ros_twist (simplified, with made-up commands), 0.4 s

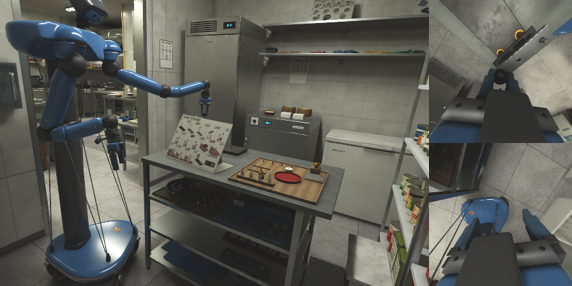R 269 -215 918, 15 0 -99, 8 -100 1, 94. L 672 491 1098, 0 -1 -100, -100 -7 0, 28. Base. Camera 744 -1408 1383, 1 96 -26, 100 0 5

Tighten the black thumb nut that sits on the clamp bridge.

right_twist: {linear: {x: 0.000, y: 0.000, z: 0.000}, angular: {x: 0.00, y: 0.00, z: 0.00}}
right_gripper: {position: 0.094}
left_twist: {linear: {x: 0.000, y: 0.000, z: 0.000}, angular: {x: 0.00, y: 0.00, z: 0.00}}
left_gripper: {position: 0.038}
cmd_vel: {linear: {x: 0.000, y: 0.000}, angular: {z: 0.000}}
